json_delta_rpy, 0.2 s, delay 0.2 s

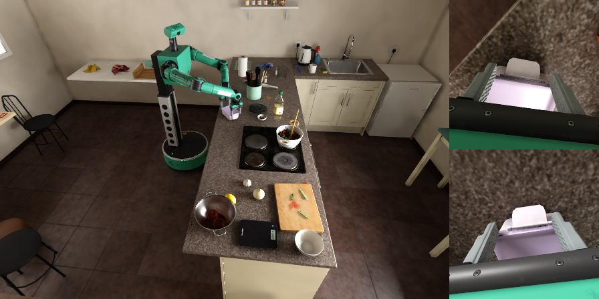R 704 -263 68, -3 6 -100, -71 -70 -2, 75. L 572 -132 67, 0 -1 -100, 71 70 0, 75. Base. Camera 1097 -2167 1305, -20 73 -65, 97 24 -3

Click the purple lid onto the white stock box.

{"right": {"position": {"x": 0.2, "y": 0.3, "z": -4.4}}, "left": {"position": {"x": 0.2, "y": 0.3, "z": -4.6}}}
